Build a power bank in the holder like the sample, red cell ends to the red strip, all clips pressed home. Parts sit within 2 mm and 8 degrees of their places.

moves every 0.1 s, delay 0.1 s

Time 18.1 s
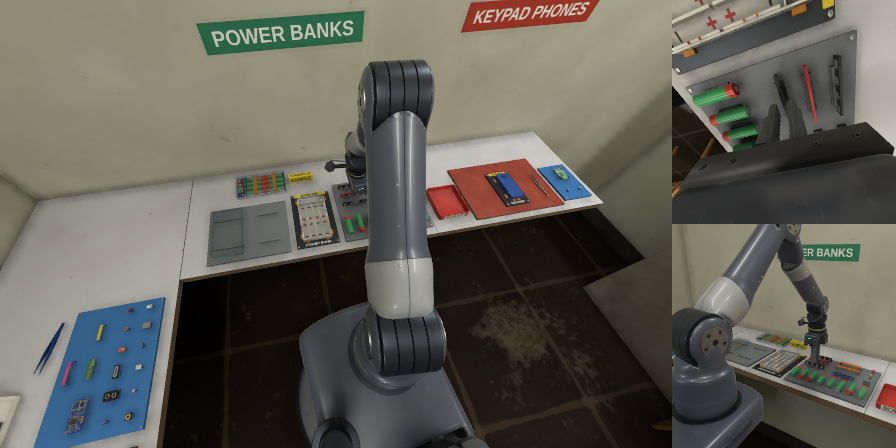C556 R517676392501600499481501598014e521552338

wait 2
R500501499500502500500
R501503500500504500500
R501504500
R500504500
R500502499
R500501499
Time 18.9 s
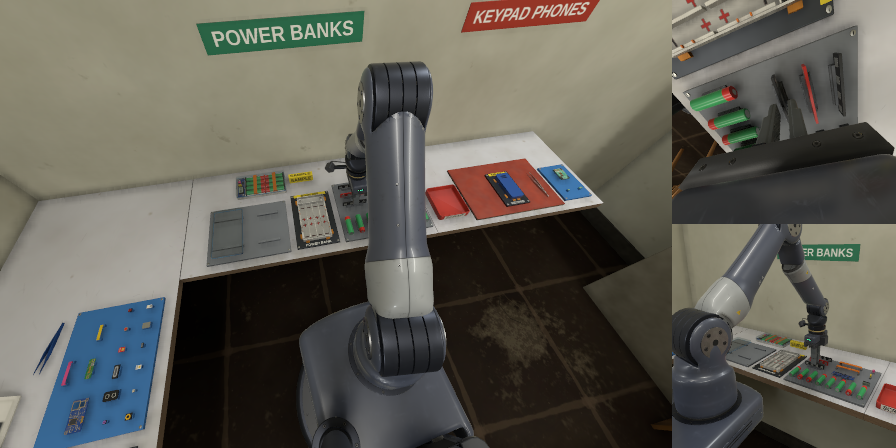C556 R517678392501600499485501599014e521553339

R501500499500500500486
hold
hold
hold
hold
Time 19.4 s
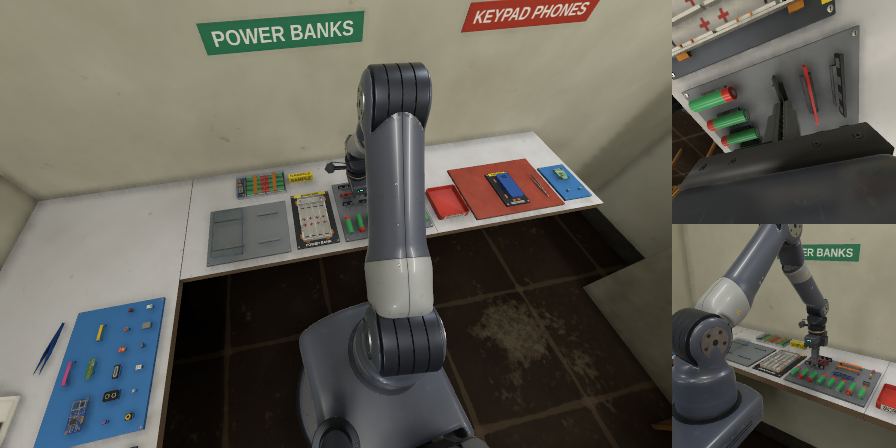C556 R517678392501600499484501599002e521553340

hold
R500495499
R499490499
R496484495
R491483488
R480490477
